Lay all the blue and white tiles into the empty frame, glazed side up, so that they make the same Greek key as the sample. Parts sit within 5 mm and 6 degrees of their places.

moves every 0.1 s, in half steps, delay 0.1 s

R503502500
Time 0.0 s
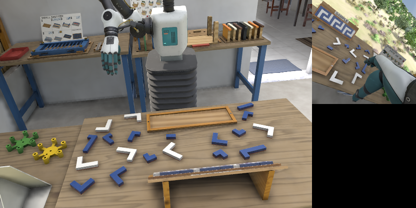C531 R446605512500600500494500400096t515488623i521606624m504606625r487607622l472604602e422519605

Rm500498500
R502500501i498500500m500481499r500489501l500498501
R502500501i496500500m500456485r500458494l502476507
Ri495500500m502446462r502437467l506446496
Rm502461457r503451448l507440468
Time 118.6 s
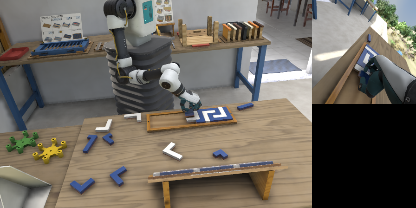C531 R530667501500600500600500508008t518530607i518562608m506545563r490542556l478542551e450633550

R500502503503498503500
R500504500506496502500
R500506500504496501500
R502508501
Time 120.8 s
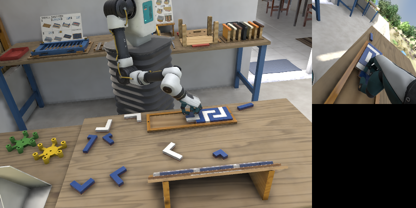C531 R531672501499600503600501510008t518530607i518562608m506545563r490542556l478542551e451633549

Rt499496500i499506500m500499505r500499502l501498502
Rt499499498i499504499m500498507r500498506l500499502
Rm500498507r500500505l500498505
Rt500500499m500500506r500499503l500500504
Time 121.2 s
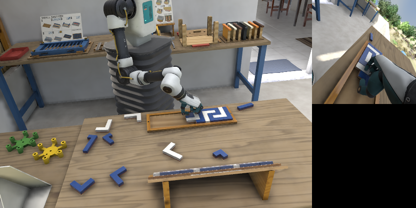C531 R531672501499600503600501510016t517525607i517569608m506543568r490541560l478540553e451633549

R500494503m500501504r500500502l500500502
R500484503m500501503r500500502l500500502
R500478500r500500502
R502476501r500500502
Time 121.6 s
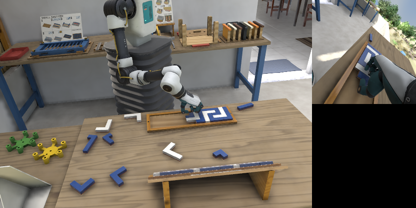C531 R531670501499600503600501510016t517525606i517569608m506543573r490541563l478540557e451633548

R502480501i500499500r500500502l501500501
R502486501l501500501
Rr500499501
Rl500499501
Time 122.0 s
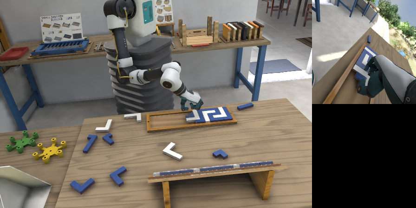C531 R531666501499600503600501510016t517525606i517568608m506544574r490541565l479540559e451632547

hold
hold
B501499496
B506495484
B511490467
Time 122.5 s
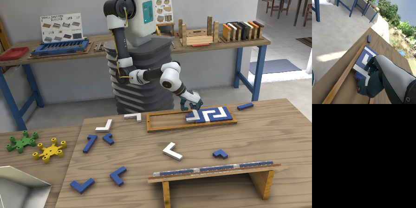C531 R530665500499600503600501509016t517525606i517568608m506544574r490540566l479539560e451632547

B516485451
B520482441
R500502500 B522480435
B521480435
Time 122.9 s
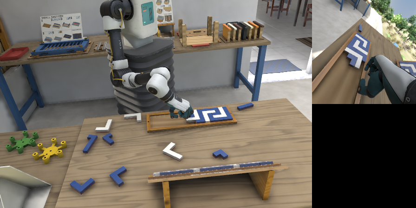C531 R514665482500600503600501493016t517525606i517568608m506544574r490540566l479539560e444632542

B519482440
B516485450
B512489465
B506495481
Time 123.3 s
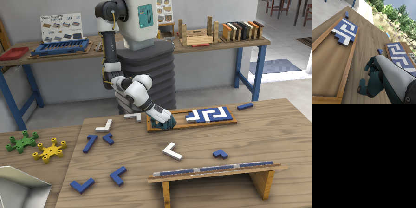C531 R493665465500600503597501477016t517525606i517568608m506544574r490540566l479539560e434632536

hold
hold
hold
hold
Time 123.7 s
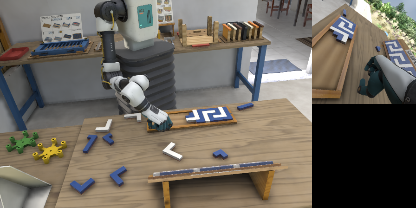C531 R491665464500600503597501475016t517525606i517568608m506544574r490540566l479539560e432632535

R498502496
R483496480500508500500
R464492456500516500500
R439494427499524502500
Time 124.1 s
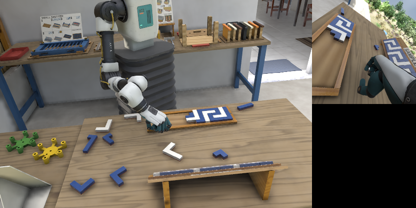C531 R490665462500600503596501473016t517525606i517568608m506544574r490540566l479539560e431632534

R420498406497532500500
R412500396497536500500
R412504396497536500500
R415506396497536500500
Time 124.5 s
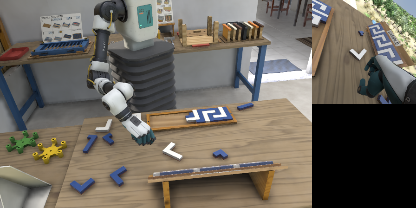C531 R473664443501600502588501452016t517525606i517568608m506544574r490540566l479539560e418625523

R414508397496536502500
R423510408497532503500
R434512420499528502500
R455516445497520500500
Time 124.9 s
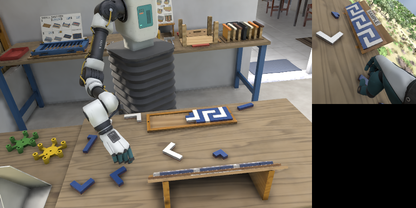C531 R453666419500600501571501429016t517525606i517568608m506544574r490540566l479539560e414618512

R473520469497512503500
R489514488
R500506497
hold
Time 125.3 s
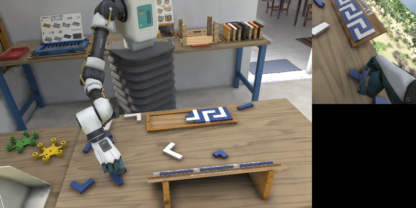C531 R448669412500600500565501424016t517525606i517568608m506544574r490540566l479539560e416615508

hold
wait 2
R502500504
hold
hold
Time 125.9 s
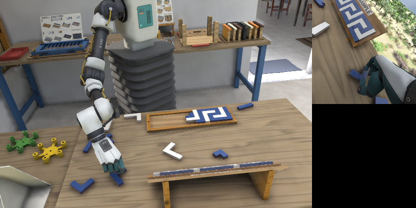C531 R448669413499600500565501424016t517525606i517568608m506544574r490540566l479539560e416615508

hold
R502510501
R502520501
R502526501
R502526501498500499500
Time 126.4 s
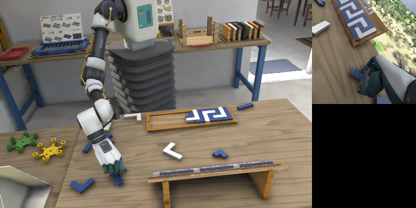C531 R448670413499600500565501424016t517525606i517568608m506544574r490540566l479539560e417615508

R502522504
R500516503
hold
R502502501
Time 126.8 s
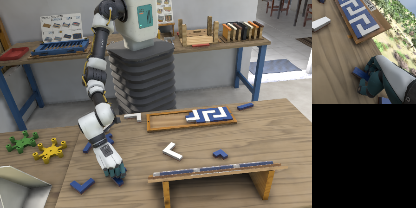C531 R448675413500600500565500424016t517525606i517568608m506544574r490540566l479539560e418616508

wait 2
Rt501505500i501495500
hold
Ri500495500
Rt500497500i500495500
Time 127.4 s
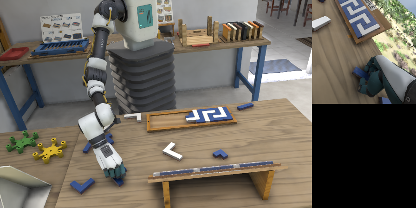C531 R448676413500600500565500424011t517528606i518564608m506544574r490540566l479539560e418616508

Rt500497500i500499500
Rt500503499i501497498m500500499r500501499l500500499
Rt500509497i501493496m500500497r500500497l501500497
Rt501512496i502490495
